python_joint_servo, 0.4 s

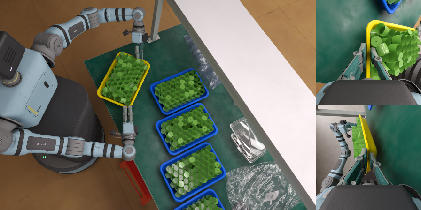R joints 44 -15 44 68 -99 -3, 414 127 65, -34 92 -19, 7 -18 -98, 5. L joints 18 67 76 98 -96 -9, 372 435 71, 19 -54 -82, -8 -84 53, 11. Torso joints 206. Camera 547 -257 1219, 1 37 -93, 95 27 11
right.servo_j([0.776, -0.263, 0.759, 1.183, -1.726, -0.057])
right.gripper.move(0.005)
left.servo_j([0.318, 1.162, 1.327, 1.710, -1.682, -0.153])
left.gripper.move(0.011)
torso.move(0.206)

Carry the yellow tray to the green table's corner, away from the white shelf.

right.servo_j([0.825, -0.314, 0.568, 1.140, -1.629, -0.167])
right.gripper.move(0.000)
left.servo_j([0.292, 1.168, 1.203, 1.700, -1.675, -0.274])
left.gripper.move(0.000)
